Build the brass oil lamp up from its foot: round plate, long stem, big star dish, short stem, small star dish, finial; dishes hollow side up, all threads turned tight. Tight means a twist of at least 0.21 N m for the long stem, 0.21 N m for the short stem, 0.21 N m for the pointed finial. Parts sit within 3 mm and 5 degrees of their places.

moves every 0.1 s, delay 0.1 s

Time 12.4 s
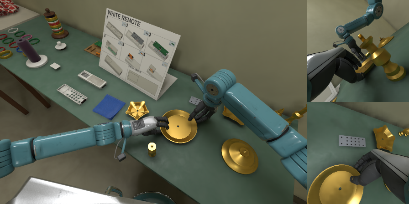C554 R542636327448584482579555527030t515524625i521569625m504569625e588588269 L508636316563574522430567476021t515472624i521436625m504435625e398594274 E511554

R497500500 L499503500i500504500m500504500
R497500499 L499504500i500504500m500504500
R496500499 L499504500i500504500m500504500
R496500499 L499504500i500504500m500504500
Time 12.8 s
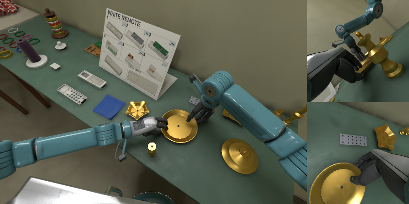C554 R540636327448584482579555527030t515524625i521570625m504570625e587588269 L508637316563574522430567476014t516470623i521441625m504441625e398594274 E511554

Li500505500m500504500
L500503500i500505500m500504500
Ri500499500m500499500 Li500505500m500504500
Li500504500m500505500
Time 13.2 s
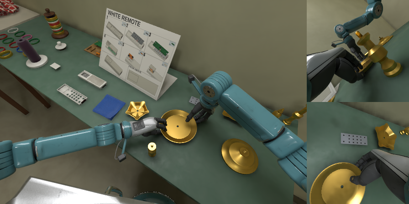C554 R539636327448584482579555527031t515524625i521570625m504570625e587589269 L507637316563574522430567476008t516469623i521446625m504445625e398594274 E511554

Lt500500501i500502499m500500499
Lt500491498i499506496m500501498
R500500500 Lt501481494i499512494m500504497
Lt502476490i499515492m500507496
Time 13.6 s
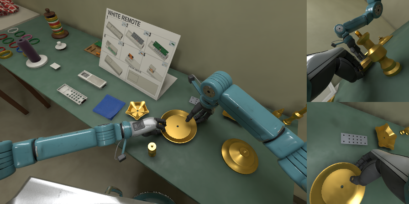C554 R539636327448584482579555527031t515524625i521570626m504570625e587588269 L507638316563574522430567476001t516465623i521450624m504448624e398594273 E511554

Lt502479491
Rm500498501 Lt502477490i499516492m501507497
R500498500i500498500 L500499500
R500491500m500498500 L500491500
R500482500i500498499 L500482500i500516492
